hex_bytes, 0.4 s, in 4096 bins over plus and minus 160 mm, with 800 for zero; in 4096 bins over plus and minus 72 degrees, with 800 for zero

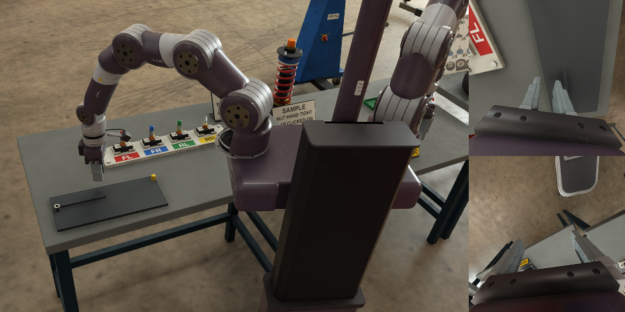R 606 784 1208, 0 100 0, -99 0 -12, 94. L -325 943 1106, 1 100 1, 7 1 -100, 27. Base. Camera 1013, 6 60 80, 100 -9 0

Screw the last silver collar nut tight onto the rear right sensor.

8048047FE80080080000048DB2B8988037F96ACB59800800800
